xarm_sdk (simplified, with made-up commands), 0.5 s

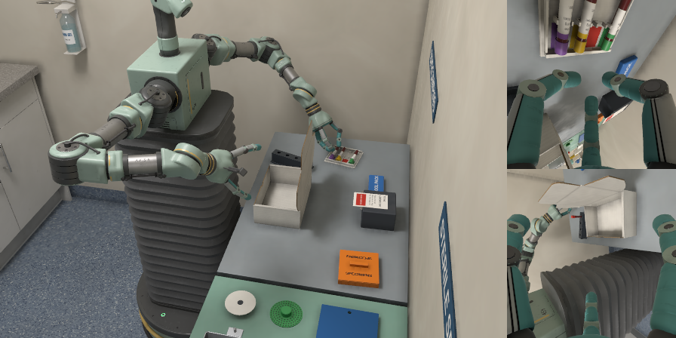R 338 -310 340, 35 74 -57, -54 -34 -77, 142, tips 0 -82 147, 71 41 147, -71 41 147. L 541 262 79, 55 -33 -77, 76 58 29, 29, tips 0 23 146, 20 -11 146, -19 -11 146. Base. Camera 710 -1453 1191, -23 78 -58, 97 25 -4
right.set_servo_cartesian([338.3, -309.7, 340.0, -126.8, 16.5, -36.9])
right.set_gripper_position(850)
right.move_thumb(0.0, -81.9, 146.7)
right.move_index(70.7, 40.8, 146.7)
right.move_middle(-70.7, 40.8, 146.7)
left.set_servo_cartesian([541.2, 261.8, 78.9, 159.3, 34.9, 115.4])
left.set_gripper_position(176)
left.move_thumb(0.0, 23.0, 146.3)
left.move_index(19.7, -11.4, 146.3)
left.move_middle(-19.4, -11.3, 146.2)
base.move(0.0, 0.0, 0.0)

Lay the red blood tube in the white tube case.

right.set_servo_cartesian([337.9, -309.5, 340.2, -126.8, 16.5, -36.9])
right.move_thumb(0.0, -81.8, 146.7)
right.move_index(70.7, 40.8, 146.8)
left.set_servo_cartesian([485.0, 268.4, 113.6, 193.6, 41.1, 149.5])
left.set_gripper_position(178)
left.move_thumb(0.0, 22.3, 146.6)
left.move_index(20.1, -12.2, 146.3)
left.move_middle(-19.2, -11.2, 145.9)
base.move(0.1, -0.2, 0.0)
